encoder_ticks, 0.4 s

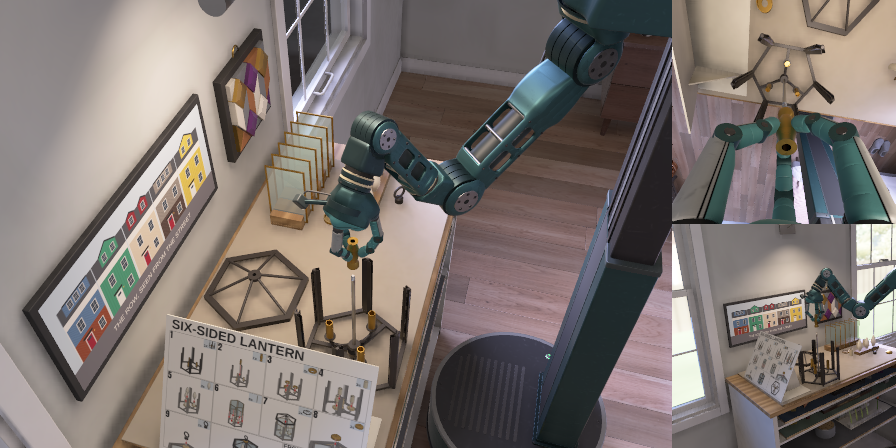R joints -40 39 106 20 -108 163, 423 338 1185, 0 0 -100, -34 -94 0, 16, tips 0 -14 152, 16 9 152, -15 8 152. Torso joints 832. Base. Camera 181 1146 2116, 22 -66 -71, -96 -29 -3
1589,2488,3259,2272,817,3901,16,0,-14,152,16,9,152,-15,8,152,832,0,0,2048

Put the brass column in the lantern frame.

1589,2453,3254,2270,862,3886,2,0,-4,147,2,2,144,0,1,145,832,0,0,2048
